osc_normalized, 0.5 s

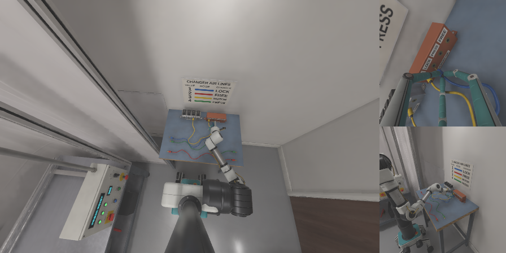R 624 -175 47, 73 -1 -68, -68 1 -73, 9, tips 0 -14 200, 9 4 200, -8 4 200. Base. Camera 37 -1 1150, 45 5 -89, 9 -100 0

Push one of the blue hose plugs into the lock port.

[0.066, 0.000, -0.002, 0.002, 0.000, -0.019, 1.00, 0.000, 0.000, 0.000, 0.000, 0.000, 0.000, 0.000, 0.000, 0.000, 0.000, 0.000, 0.000]
